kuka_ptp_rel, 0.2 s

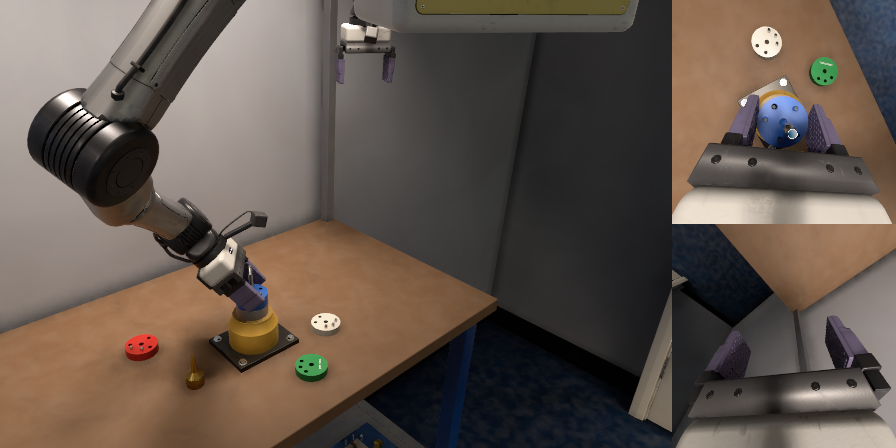R joints 81 14 -100 98 -101 80 -94, 460 18 438, 0 0 -100, 0 100 0, 94. L joints -24 41 -21 90 80 -57 71, 170 296 117, -10 -64 -77, -99 15 0, 57. Torso joints 732. Base. Camera -655 354 647, 87 -22 -43, -24 -97 2

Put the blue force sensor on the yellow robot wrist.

L: PTP_REL {A1 0.33, A2 -0.41, A3 -0.19, A4 -0.85, A5 0.02, A6 0.06, A7 -0.57}
L: GRIP(47.0)
